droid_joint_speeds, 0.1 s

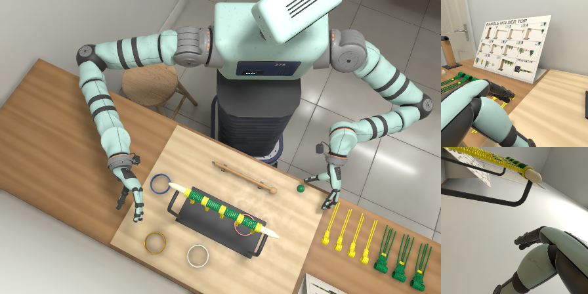R joints 4 86 10 117 -13 -11 57, 571 -383 1054, 93 -16 -34, 34 73 59, 81, tips 13 -10 103, 18 89 104, 3 90 105. L joints 38 66 -38 140 39 -82 145, 491 165 887, 39 -59 -71, -87 -50 -7, 81, tips 13 11 103, 17 -88 105, 3 -90 105. Torso joints 171. Base. Camera 657 -138 1895, -30 0 -95, -1 100 0

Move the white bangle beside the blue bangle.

[0.19, 0.11, -0.38, -0.07, 0.73, -0.31, 0.53, 0.00, 0.000, 0.000, 0.000, 0.000, 0.000, 0.000, 0.000, 0.000, 0.000, 0.00, 0.00, 0.00, 0.00, 0.00, 0.00, 0.00, 0.00, 0.000, 0.000, 0.000, 0.000, 0.000, 0.000, 0.000, 0.000, 0.000, 0.000, 0.000, 0.000, 0.00]
